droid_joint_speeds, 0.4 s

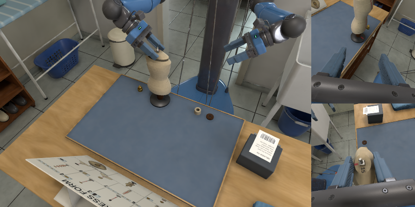R joints 2 25 85 54 -104 104, 571 -59 297, -2 79 -61, 100 2 -1, 43. L joints 27 -7 117 59 -102 106, 431 183 267, 35 -76 -54, -91 -42 0, 70. Torso joints 835. Base. Camera 1154 281 821, -53 -33 -78, -48 88 -5

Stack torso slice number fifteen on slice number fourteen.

[0.00, -0.01, -0.03, 0.00, 0.02, -0.03, 0.39, 0.00, 0.00, 0.00, 0.00, 0.00, 0.00, 0.26, 0.000, 0.000, 0.000, 0.000]
